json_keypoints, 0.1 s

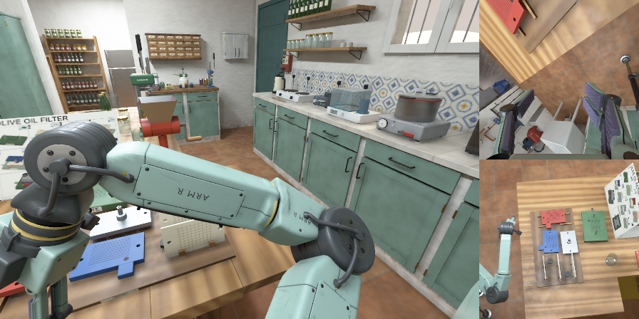R 549 64 1060, 13 52 -84, -75 -50 -43, 86. Base. Camera 227 -59 1368, 70 -57 -43, -63 -77 0
{"arm": {"points": [532.9, 1.1, 1161.2, 588.4, 90.4, 1082.9, 508.9, 37.1, 1037.4]}, "base": [0.0, 0.0, 0.000]}

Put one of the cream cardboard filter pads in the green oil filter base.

{"arm": {"points": [532.9, 1.4, 1161.2, 588.4, 90.7, 1082.8, 508.9, 37.4, 1037.4]}, "base": [0.0, -38.6, 0.000]}
